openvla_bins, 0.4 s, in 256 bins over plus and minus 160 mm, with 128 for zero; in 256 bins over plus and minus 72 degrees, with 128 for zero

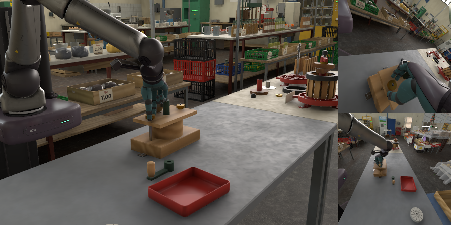R -60 4 1111, 1 96 27, 5 -27 96, 38, tips 15 20 125, 24 73 125, 6 74 126, -10 41 64, -22 39 58. Base. Camera 446, -1 -96 -28

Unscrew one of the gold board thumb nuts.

128 128 128 128 211 153 102 128 128 128 128 128 128 128 128 128 128 128 129 128 128 129 128 128 128
